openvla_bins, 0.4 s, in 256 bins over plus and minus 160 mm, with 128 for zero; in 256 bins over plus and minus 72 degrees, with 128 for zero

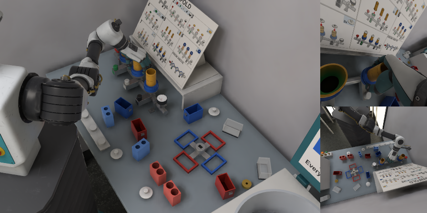R -95 -168 1600, 0 68 74, 100 6 -6, 54, tips 16 12 124, 21 81 125, 4 80 126, -12 75 122, -28 77 109. Base. Camera 1186, 0 -67 -74

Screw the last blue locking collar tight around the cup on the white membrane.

128 128 128 128 90 87 174 128 120 128 129 135 128 128 134 128 128 137 128 128 137 128 128 128 128
